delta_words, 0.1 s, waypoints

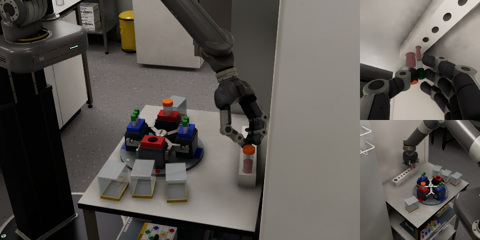R 176 675 1064, 30 83 -47, 91 -10 41, 11, tips 0 -17 175, 30 12 176, 0 17 179, -30 12 176. Base. Camera 1637, -1 50 87, 100 2 0

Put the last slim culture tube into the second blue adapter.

R left 15 up 100 away 12 cw 7 tipright 1 close 11t500507497i500498500m500491497r500499500 B501500500
